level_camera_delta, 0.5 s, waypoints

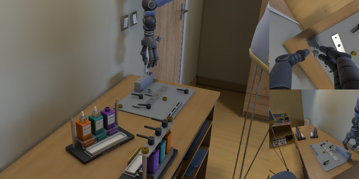R 89 703 1844, 0 100 0, 51 0 -86, 29, tips 0 -27 176, 15 25 178, -15 25 178. Base. Camera 841, 0 43 90, 100 -1 0

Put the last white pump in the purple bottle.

R500500500500500500486t500507501i500492500m500492500
